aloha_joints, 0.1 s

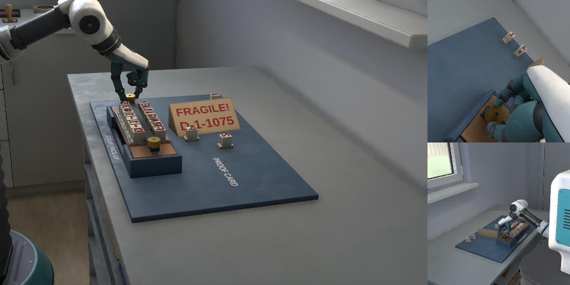R joints 19 14 98 28 -81 -19, 525 -265 86, 0 1 -100, 92 39 0, 10, tips 12 30 124, 16 65 125, 7 44 69, -10 42 62, -22 41 56. Torso joints 412. Base. Camera 473 -1571 548, 18 89 -41, 98 -18 5
[0.324, 0.245, 1.711, 0.483, -1.414, -0.329, 0.10, 0.012, 0.030, 0.124, 0.016, 0.065, 0.125, 0.007, 0.044, 0.069, -0.010, 0.042, 0.062, -0.022, 0.041, 0.056, 0.412, 0.000, 0.000, 0.000]

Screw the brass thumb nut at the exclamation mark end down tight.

[0.324, 0.245, 1.712, 0.481, -1.416, -0.328, 0.12, 0.015, 0.028, 0.124, 0.015, 0.068, 0.125, 0.007, 0.044, 0.068, -0.010, 0.042, 0.062, -0.021, 0.041, 0.056, 0.412, 0.000, 0.000, 0.000]
